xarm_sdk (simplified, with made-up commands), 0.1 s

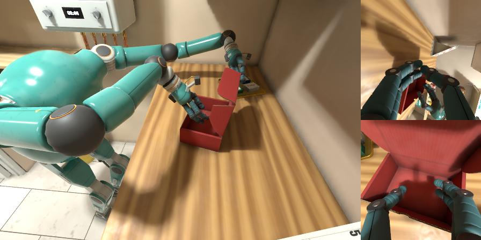R 582 82 91, 65 19 -73, 27 -96 -1, 58, tips 0 -39 148, 12 35 149, -12 38 149. L 710 293 141, 39 -81 -44, 15 -41 90, 0, tips 0 7 145, 12 -5 147, -12 -4 147. Base. Camera 637 -420 492, -20 72 -66, 96 27 1
right.set_servo_cartesian([582.2, 81.8, 90.9, -179.5, -42.9, 15.1])
right.set_gripper_position(391)
right.move_thumb(0.0, -38.7, 148.0)
right.move_index(11.5, 34.6, 149.1)
right.move_middle(-11.5, 38.0, 149.4)
left.set_servo_cartesian([710.0, 293.4, 141.3, 116.0, -2.1, 24.3])
left.set_gripper_position(0)
left.move_thumb(0.0, 7.4, 145.5)
left.move_index(11.5, -4.6, 146.8)
left.move_middle(-11.5, -4.4, 146.6)
base.move(0.0, 0.0, 0.0)

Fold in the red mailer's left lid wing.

right.set_servo_cartesian([592.9, 90.5, 66.0, -181.0, -35.5, 11.6])
right.set_gripper_position(608)
right.move_thumb(0.0, -54.7, 144.9)
right.move_index(11.5, 52.6, 146.1)
right.move_middle(-11.5, 53.3, 146.5)
left.set_servo_cartesian([725.4, 274.0, 142.3, 116.3, -0.1, 22.3])
left.move_thumb(0.0, -15.6, 131.5)
left.move_index(11.5, 13.4, 136.8)
left.move_middle(-11.5, 14.6, 136.6)
base.move(-0.1, 0.1, 0.0)
